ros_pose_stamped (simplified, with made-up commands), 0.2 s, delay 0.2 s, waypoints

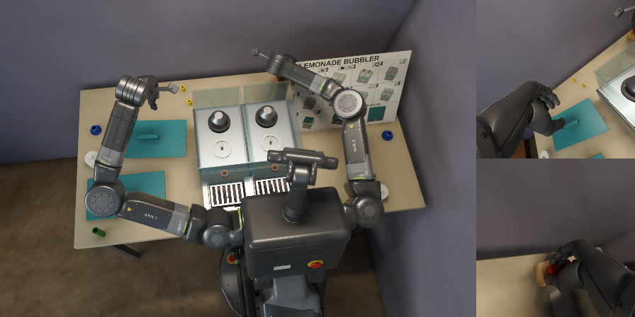R 728 -102 63, -1 -1 -100, 76 -66 0, 18, tips 15 30 125, 24 64 125, 6 63 125, -10 40 65, -21 39 58. L 511 378 311, -9 0 -100, -100 4 9, 28, tips 15 -25 125, 21 -68 125, 4 -68 125, -12 -68 122, -28 -71 109. Base. Camera -116 192 1343, 36 -5 -93, -12 -99 1
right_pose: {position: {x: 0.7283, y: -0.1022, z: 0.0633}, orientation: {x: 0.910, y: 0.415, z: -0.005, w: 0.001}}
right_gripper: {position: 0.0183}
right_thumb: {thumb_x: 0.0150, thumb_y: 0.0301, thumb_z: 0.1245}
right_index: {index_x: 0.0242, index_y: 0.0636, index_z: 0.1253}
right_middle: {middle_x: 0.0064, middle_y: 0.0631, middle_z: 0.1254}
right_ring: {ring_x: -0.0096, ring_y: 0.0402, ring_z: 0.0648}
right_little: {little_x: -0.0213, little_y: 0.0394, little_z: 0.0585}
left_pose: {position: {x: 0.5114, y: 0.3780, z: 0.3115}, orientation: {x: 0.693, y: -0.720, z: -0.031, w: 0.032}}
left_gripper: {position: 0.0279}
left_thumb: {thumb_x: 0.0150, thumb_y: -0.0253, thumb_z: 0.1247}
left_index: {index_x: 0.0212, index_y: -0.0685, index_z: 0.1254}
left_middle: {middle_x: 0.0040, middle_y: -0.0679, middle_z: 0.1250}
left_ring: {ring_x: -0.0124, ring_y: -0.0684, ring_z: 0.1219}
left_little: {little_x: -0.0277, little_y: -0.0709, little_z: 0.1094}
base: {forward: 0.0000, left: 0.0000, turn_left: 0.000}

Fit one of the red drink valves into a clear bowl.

right_pose: {position: {x: 0.7279, y: -0.1021, z: 0.0802}, orientation: {x: 0.910, y: 0.415, z: -0.005, w: 0.001}}
right_gripper: {position: 0.0031}
right_thumb: {thumb_x: 0.0151, thumb_y: 0.0371, thumb_z: 0.1230}
right_index: {index_x: 0.0236, index_y: 0.0614, index_z: 0.1252}
right_middle: {middle_x: 0.0063, middle_y: 0.0593, middle_z: 0.1239}
right_ring: {ring_x: -0.0096, ring_y: 0.0401, ring_z: 0.0606}
right_little: {little_x: -0.0212, little_y: 0.0404, little_z: 0.0546}
left_pose: {position: {x: 0.5115, y: 0.3783, z: 0.3113}, orientation: {x: 0.693, y: -0.719, z: -0.034, w: 0.031}}
left_gripper: {position: 0.0280}
left_thumb: {thumb_x: 0.0151, thumb_y: -0.0256, thumb_z: 0.1247}
left_index: {index_x: 0.0214, index_y: -0.0681, index_z: 0.1254}
left_middle: {middle_x: 0.0041, middle_y: -0.0678, middle_z: 0.1250}
left_ring: {ring_x: -0.0124, ring_y: -0.0685, ring_z: 0.1218}
left_little: {little_x: -0.0276, little_y: -0.0703, little_z: 0.1093}
